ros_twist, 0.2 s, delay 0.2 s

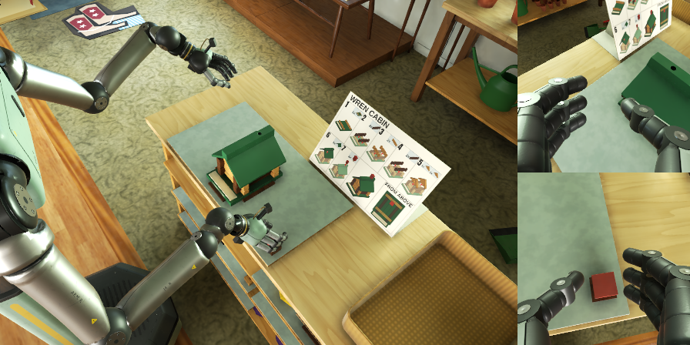R 621 -274 109, 69 -5 -72, 5 -99 12, 42, tips 0 -31 145, 23 29 146, 0 29 147, -23 29 147. L 712 239 289, 66 -47 -59, -58 -82 1, 36, tips 0 28 145, 23 -26 147, 0 -26 146, -23 -26 146. Base. Camera 290 -772 1181, 29 53 -79, 89 -46 2

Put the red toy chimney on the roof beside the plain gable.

right_twist: {linear: {x: -0.001, y: 0.000, z: -0.083}, angular: {x: 0.00, y: 0.00, z: 0.00}}
right_gripper: {position: 0.041}
right_thumb: {thumb_x: 0.000, thumb_y: 0.000, thumb_z: 0.000}
right_index: {index_x: 0.000, index_y: 0.000, index_z: 0.000}
right_middle: {middle_x: 0.000, middle_y: 0.000, middle_z: 0.000}
right_ring: {ring_x: 0.000, ring_y: 0.000, ring_z: 0.000}
left_twist: {linear: {x: 0.000, y: 0.000, z: 0.000}, angular: {x: 0.00, y: 0.00, z: 0.00}}
left_gripper: {position: 0.036}
left_thumb: {thumb_x: 0.000, thumb_y: 0.000, thumb_z: 0.000}
left_index: {index_x: 0.000, index_y: 0.000, index_z: 0.000}
left_middle: {middle_x: 0.000, middle_y: 0.000, middle_z: 0.000}
left_ring: {ring_x: 0.000, ring_y: 0.000, ring_z: 0.000}
cmd_vel: {linear: {x: 0.000, y: 0.000}, angular: {z: 0.00}}
